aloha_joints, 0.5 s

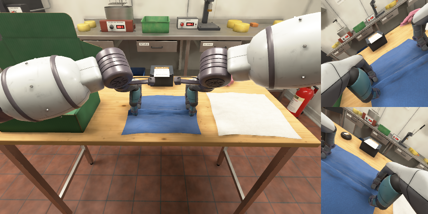R joints -30 139 57 114 61 -58 84, 773 -125 21, 0 1 -100, 100 -1 0, 24, tips 21 31 154, 30 74 155, 6 78 155. L joints 112 43 -75 113 49 -84 67, 774 101 21, 0 0 -100, -100 1 0, 19, tips 21 -33 153, 29 -73 155, 5 -72 155. Torso joints 290. Base. Head 0 37. Camera 260 0 414, 80 0 -60, 0 -100 0
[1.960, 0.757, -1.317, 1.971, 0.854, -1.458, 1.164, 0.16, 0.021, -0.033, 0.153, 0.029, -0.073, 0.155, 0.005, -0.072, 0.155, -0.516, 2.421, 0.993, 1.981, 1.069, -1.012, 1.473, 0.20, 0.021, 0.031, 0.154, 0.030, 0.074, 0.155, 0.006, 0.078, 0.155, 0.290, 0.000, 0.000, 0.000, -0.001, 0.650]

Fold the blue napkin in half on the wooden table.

[1.957, 0.756, -1.320, 1.968, 0.849, -1.455, 1.164, 0.00, 0.021, -0.043, 0.154, 0.029, -0.063, 0.155, 0.005, -0.062, 0.155, -0.522, 2.423, 0.990, 1.979, 1.058, -1.010, 1.478, 0.01, 0.021, 0.045, 0.153, 0.030, 0.062, 0.155, 0.006, 0.066, 0.155, 0.290, 0.000, 0.000, 0.000, -0.001, 0.649]
